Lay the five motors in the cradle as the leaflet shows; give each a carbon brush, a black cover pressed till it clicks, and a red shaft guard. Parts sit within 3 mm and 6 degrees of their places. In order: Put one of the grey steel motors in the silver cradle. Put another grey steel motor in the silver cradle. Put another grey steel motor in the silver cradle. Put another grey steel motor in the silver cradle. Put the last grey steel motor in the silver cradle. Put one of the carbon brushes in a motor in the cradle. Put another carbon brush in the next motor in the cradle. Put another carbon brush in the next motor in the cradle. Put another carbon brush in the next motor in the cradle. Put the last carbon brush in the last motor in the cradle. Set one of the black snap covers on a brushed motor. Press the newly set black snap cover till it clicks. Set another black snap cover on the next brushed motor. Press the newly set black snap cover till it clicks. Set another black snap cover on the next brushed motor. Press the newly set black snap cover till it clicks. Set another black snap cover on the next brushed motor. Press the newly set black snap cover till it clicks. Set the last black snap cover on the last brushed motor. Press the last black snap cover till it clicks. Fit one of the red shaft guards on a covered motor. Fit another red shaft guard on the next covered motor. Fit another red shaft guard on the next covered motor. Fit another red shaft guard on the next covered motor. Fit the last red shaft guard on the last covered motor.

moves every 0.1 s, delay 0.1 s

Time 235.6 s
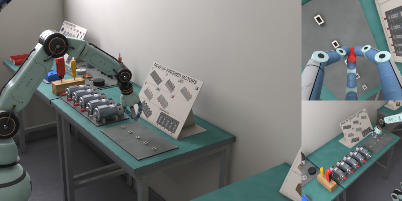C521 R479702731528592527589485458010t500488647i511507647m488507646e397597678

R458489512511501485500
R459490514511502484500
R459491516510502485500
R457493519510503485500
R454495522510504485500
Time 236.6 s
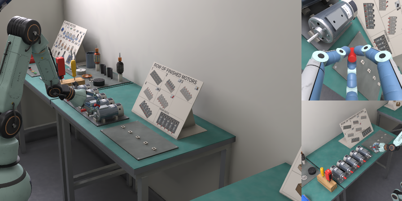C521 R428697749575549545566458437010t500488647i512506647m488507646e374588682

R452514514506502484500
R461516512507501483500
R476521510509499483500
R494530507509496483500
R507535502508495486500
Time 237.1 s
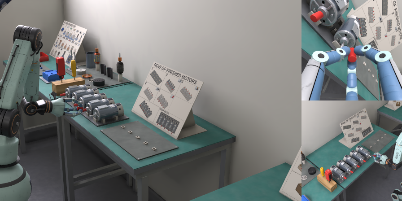C521 R412706754585518550552449431010t500489647i512506647m488507646e370608715

R513535497507496491500
R512526496506497496500
R507513497
hold
hold
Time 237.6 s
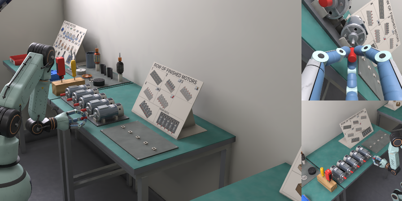C521 R416716753583507555551451429010t500488647i512506647m488507646e377626727

R505501505502499497500
R510502508503498495500
R509502507502499496500
R506500504
R504499503
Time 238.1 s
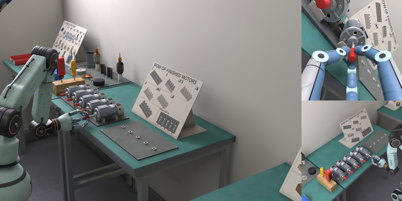C521 R419716756583501556549450428010t500488647i512506647m488507646e380630728

R504500503
R505500503
R505500503
R503500502i491495495m506494496
hold
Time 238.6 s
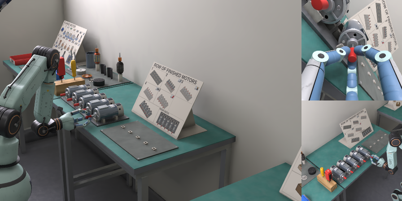C521 R422716758583501556549450428010t500488647i512506647m488507646e382629727

hold
R503500502
R507500504
R509500505
R508500505
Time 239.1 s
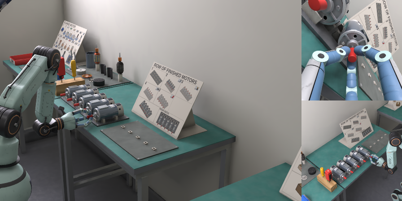C521 R424716759583501556549450428010t500488647i512506647m488506646e383629726

R505500503m507496497
R502500501
hold
hold
Rt500503499i495497498m504499499
Rt500499500i499500500m500499500
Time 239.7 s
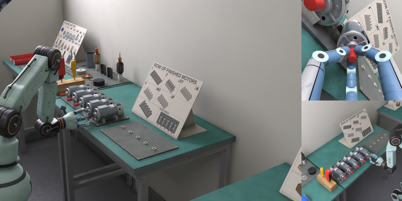C521 R425716760583501556549450428010t500489647i512507646m488506646e384629726

Rt500498500i502501500m498501500
Rt500496500i504502500m496502500
Rt500490500i507504500m492505500
Ri507504500m494505500
Rt500494500i504503500m497503500
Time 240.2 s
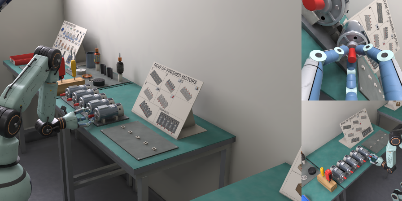C521 R425716760583501556549450428022t500481647i517509647m483509646e384629726

hold
R497500498
R491500494
R484501490
R479500487
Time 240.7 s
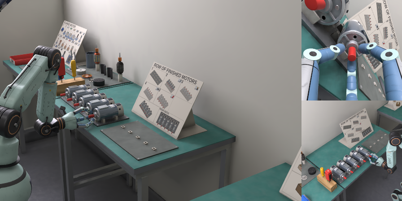C521 R422716758583501556549450428028t500478647i519511647m481511646e382629727

R477495488
R476486491
R476480495
R476478496
R480480496
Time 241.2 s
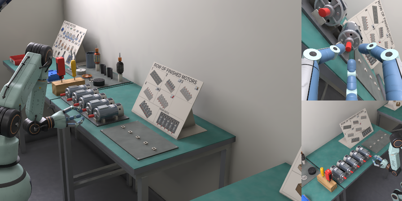C521 R410710753583501556549450429028t500478647i519511647m481511646e370622726

R484484497
R489490498
hold
hold
hold
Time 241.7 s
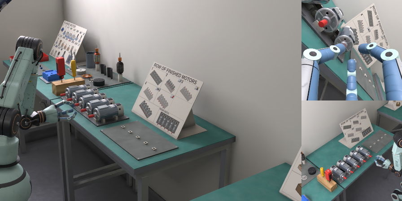C521 R403704752583501556549450428028t500478647i519511647m481511646e365617724

hold
hold
hold
hold
hold
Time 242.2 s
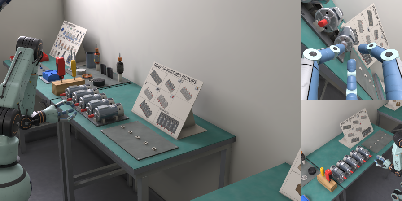C521 R404704752583501556549450428028t500478647i519511647m481511646e365618724

hold
hold
hold
hold
hold
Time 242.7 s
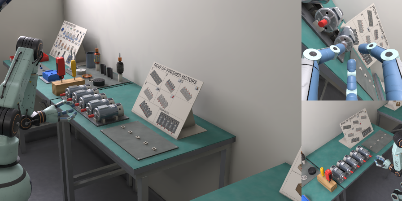C521 R404704752583501556549450428028t500478647i519511647m481511646e365618724

done
